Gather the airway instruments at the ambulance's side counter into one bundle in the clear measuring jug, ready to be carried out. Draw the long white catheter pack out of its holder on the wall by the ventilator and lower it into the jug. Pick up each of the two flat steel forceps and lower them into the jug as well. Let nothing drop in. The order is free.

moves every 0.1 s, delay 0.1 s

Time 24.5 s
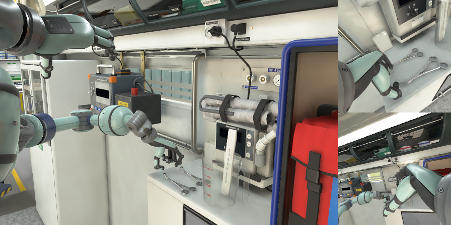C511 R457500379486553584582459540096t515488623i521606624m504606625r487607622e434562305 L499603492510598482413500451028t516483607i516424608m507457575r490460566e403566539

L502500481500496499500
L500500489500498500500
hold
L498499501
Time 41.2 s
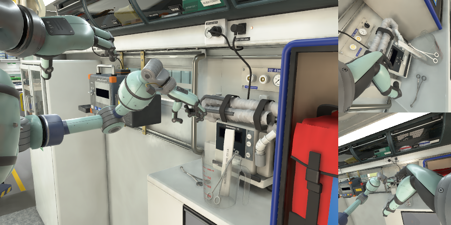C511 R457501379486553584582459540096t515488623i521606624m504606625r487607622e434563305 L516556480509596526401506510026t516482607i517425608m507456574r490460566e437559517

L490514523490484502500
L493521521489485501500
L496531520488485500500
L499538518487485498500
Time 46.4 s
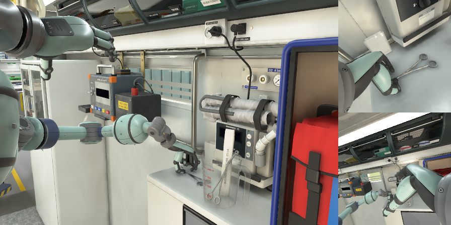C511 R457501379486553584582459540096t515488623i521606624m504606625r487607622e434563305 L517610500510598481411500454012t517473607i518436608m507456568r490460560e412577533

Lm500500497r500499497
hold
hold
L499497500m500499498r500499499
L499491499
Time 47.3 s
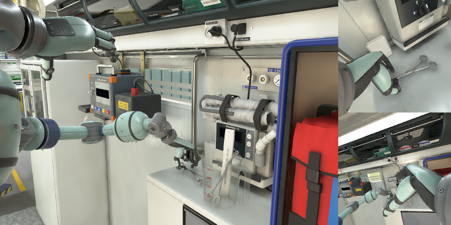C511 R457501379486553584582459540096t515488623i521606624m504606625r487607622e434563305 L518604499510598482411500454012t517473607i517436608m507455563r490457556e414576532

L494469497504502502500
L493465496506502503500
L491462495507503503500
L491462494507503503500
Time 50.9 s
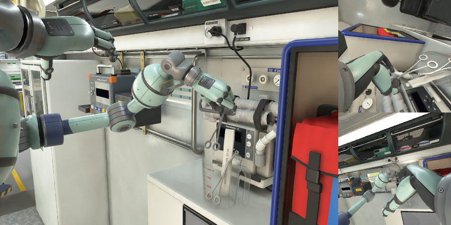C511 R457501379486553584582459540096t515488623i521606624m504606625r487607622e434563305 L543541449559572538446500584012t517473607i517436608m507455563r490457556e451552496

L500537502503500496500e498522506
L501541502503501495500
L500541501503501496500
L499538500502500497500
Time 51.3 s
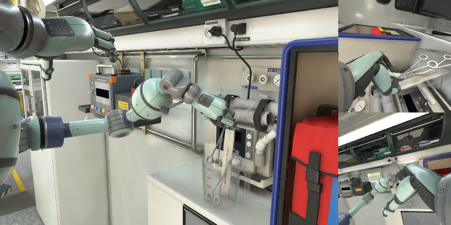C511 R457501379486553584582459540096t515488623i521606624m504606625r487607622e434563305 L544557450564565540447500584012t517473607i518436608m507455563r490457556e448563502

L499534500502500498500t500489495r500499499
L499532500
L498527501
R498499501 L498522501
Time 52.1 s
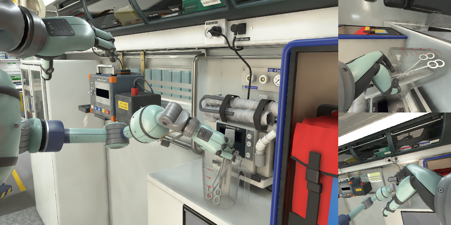C511 R457501379486553584582459540096t515488623i521606624m504606625r487607622e434563305 L544576450565563542446500584012t517473607i517436608m507455563r490457555e445572505

hold
L499501500
L499503499
L499504499
L498503499
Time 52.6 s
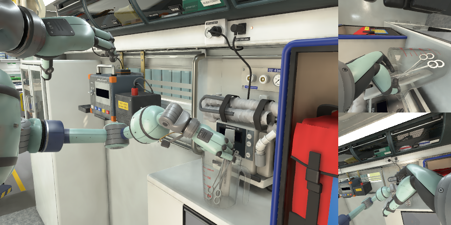C511 R457501379486553584582459540096t515488623i521606624m504606625r487607622e434563305 L544577449565563542446500584012t517473607i517436608m507455563r490457555e445572505

L498503499
L498504500
L499504500
L499503500
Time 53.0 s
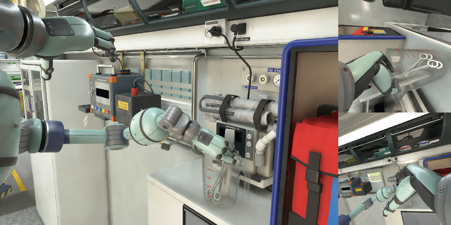C511 R457501379486553584582459540096t515488623i521606624m504606625r487607622e434563305 L544579449565563542446500584012t517473607i517436608m507455563r490457555e444573505

L498503500
L498504500
L498504500
L498504500
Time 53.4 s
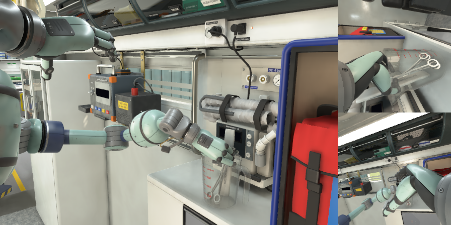C511 R457501379486553584582459540096t515488623i521606624m504606625r487607622e434563305 L544581449565563542446500584012t517473607i518436608m507455563r490457555e444574505

R498500500 L498498501
L498497501
hold
hold
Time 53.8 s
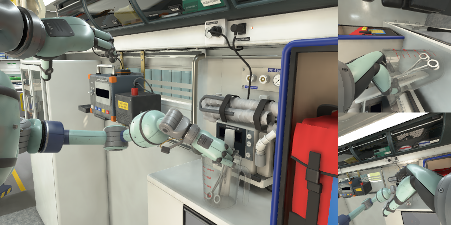C511 R457501379486553584582459540096t515488623i521606624m504606625r487607622e434563305 L544581449565563542446500584012t517473607i518436608m507455563r490457555e444574505

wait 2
R498499501 Lt500493497i502508496
Lt500499500i500502500
Lt500501500i500499500
hold
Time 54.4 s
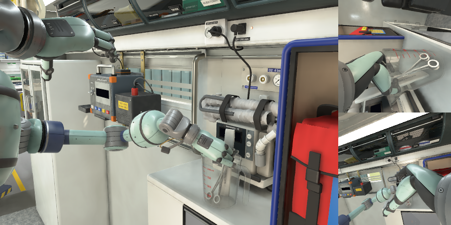C511 R457501379486553584582459540096t515488623i521606624m504606625r487607622e434563305 L544581449565563542446500584013t517473608i517435609m507455563r490457555e444574505

Lt500501499i500499499
Lt500502500
Lt499504500i499497500
Lt499504500i499496500
Lt499504500
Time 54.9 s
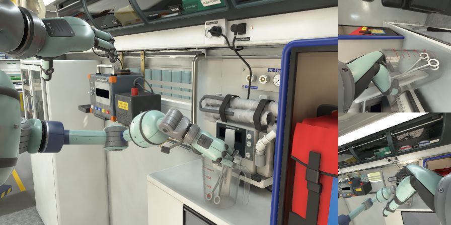C511 R457501379486553584582459540096t515488623i521606624m504606625r487607622e434563305 L544581449565563542446500584015t517475607i517435608m507455563r490457555e444574505

Lt499505500i499496500
L498495500i499496500
L496488498t499506501i499495500
L494480497t499507501
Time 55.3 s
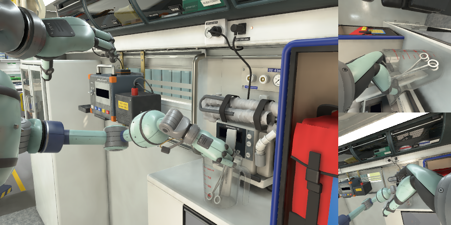C511 R457501379486553584582459540096t515488623i521606624m504606625r487607622e434563305 L544581449565563542446499584015t517475606i517433608m507455563r490457555e444574505

L493477497t499507501i499495500
L492476498
L492475497500500500500t501498500i500499500
L492470496t500497499i500502499m499501511r500503510
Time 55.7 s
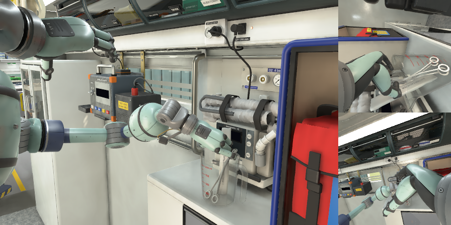C511 R457501379486553584582459540096t515488623i521606624m504606625r487607622e434563305 L542572448565563542447500585025t516482607i517428608m507455563r490457555e445571504

L489464494t500499499i500501500r500503511
L484461491t500500499i500498500
L476462486m500500503
L469468482t500502500i500496500
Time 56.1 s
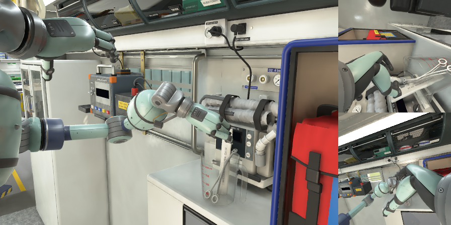C511 R457501379486553584582459540096t515488623i521606624m504606625r487607622e434563305 L538558445566563542447500585022t516480606i517429608m506456573r490460565e448564502

L466474480
L469481481t500502500i500498500
L475485485t500502500
L483490490
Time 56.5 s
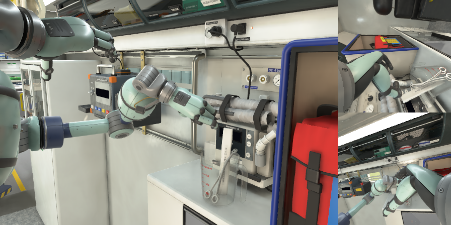C511 R457501379486553584582459540096t515488623i521606624m504606625r487607622e434563305 L526547437566563542447500585026t516481606i517425608m506457574r490460566e450559499

L491495496
hold
hold
hold
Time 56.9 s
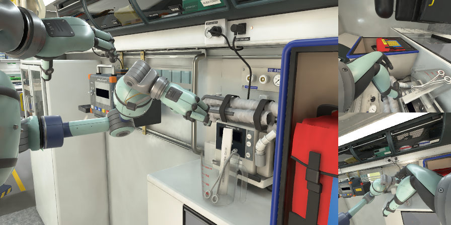C511 R457501379486553584582459540096t515488623i521606624m504606625r487607622e434563305 L522545435566563542446500584027t516483606i517424608m506457574r490460566e450557498

hold
hold
hold
hold
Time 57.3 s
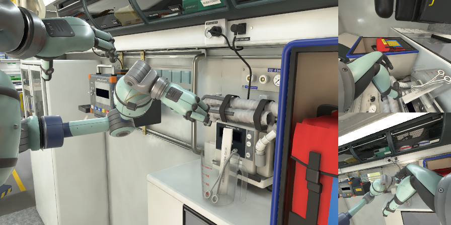C511 R457501379486553584582459540096t515488623i521606624m504606625r487607622e434563305 L522545435566563542446500584027t516483606i517424608m506457574r490460566e450557498

hold
hold
hold
hold
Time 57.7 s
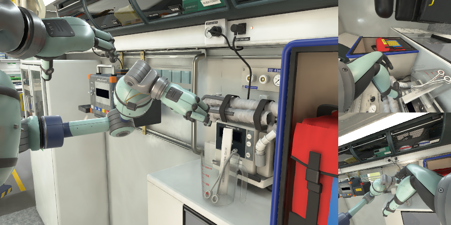C511 R457501379486553584582459540096t515488623i521606624m504606625r487607622e434563305 L522545435566563542446500584027t516483606i517424608m506457574r490460566e450557498

done
